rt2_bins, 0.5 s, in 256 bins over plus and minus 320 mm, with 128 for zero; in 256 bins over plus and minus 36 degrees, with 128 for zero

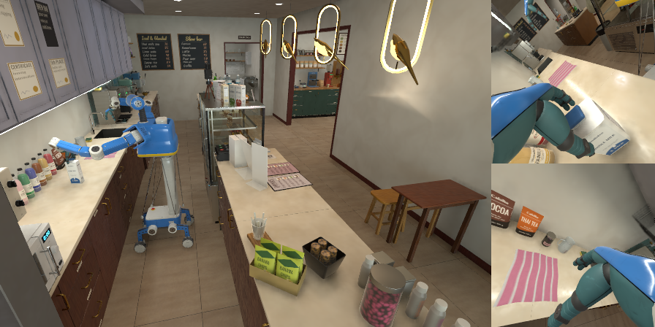R 476 -406 401, 0 0 -100, 86 -51 0, 96, tips 15 -12 123, 21 106 124, 4 106 125. L 641 237 214, 0 0 -100, 7 100 0, 79, tips 15 1 124, 21 -94 126, 4 -93 125. Base. Camera -513 2469 1099, -14 -90 -41, -99 16 0

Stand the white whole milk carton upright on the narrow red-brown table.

0 128 128 128 128 128 128 0 128 128 128 128 128 128 128 128 128 128 128 118 128 128 128 45 128 128 128 128 128 128 128 128 128 128 128 128
